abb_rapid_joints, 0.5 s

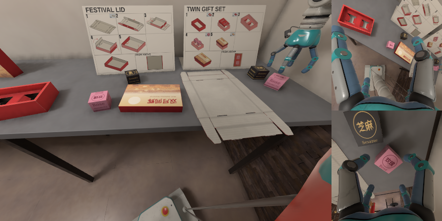R joints 5 78 -9 71 -101 89 -24, 301 -689 93, -13 1 -99, -98 -14 13, 96, tips 0 -55 124, 55 0 124, 0 54 123, -54 0 123. L joints 122 86 -100 137 -89 51 44, 400 199 379, 51 -31 -80, 63 -50 59, 126, tips 0 72 123, 96 0 108, 0 -73 123, -95 0 110. Torso joints 558. Base. Head -29 46. Camera 147 -39 293, 61 -33 -72, -48 -88 0
T_ROB_R: MoveAbsJ [4.7,78.4,-9.2,70.8,-100.7,89.3,-23.9], vmax, fine, tool0;
T_ROB_R: g_MoveTo 95.7;
T_ROB_R: Set_thumb [0.0,-54.6,123.7];
T_ROB_R: Set_index [54.6,0.0,123.5];
T_ROB_R: Set_middle [0.0,54.5,123.4];
T_ROB_R: Set_ring [-54.5,0.0,123.4];
T_ROB_L: MoveAbsJ [121.6,85.8,-100.1,137.4,-89.3,51.4,43.5], vmax, fine, tool0;
T_ROB_L: g_MoveTo 126.1;
T_ROB_L: Set_thumb [0.0,72.4,123.0];
T_ROB_L: Set_index [96.2,0.0,108.4];
T_ROB_L: Set_middle [0.0,-72.6,123.1];
T_ROB_L: Set_ring [-94.6,0.0,110.0];
Set_torso [558.0];
Set_base [0.0,0.0,0.0];
Set_head [-28.7,45.7];

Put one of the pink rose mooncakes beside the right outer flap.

T_ROB_R: MoveAbsJ [7.3,76.4,-11.8,65.2,-103.4,86.9,-28.2], vmax, fine, tool0;
T_ROB_R: g_MoveTo 95.9;
T_ROB_R: Set_thumb [0.0,-54.9,123.5];
T_ROB_R: Set_index [54.6,0.0,123.6];
T_ROB_R: Set_middle [0.0,54.6,123.5];
T_ROB_R: Set_ring [-54.5,0.0,123.5];
T_ROB_L: Set_thumb [0.0,73.1,122.9];
T_ROB_L: Set_index [95.7,0.0,108.7];
T_ROB_L: Set_middle [0.0,-73.1,123.3];
T_ROB_L: Set_ring [-96.8,0.0,107.9];
Set_base [-0.1,0.0,0.0];
Set_head [-28.5,45.6];
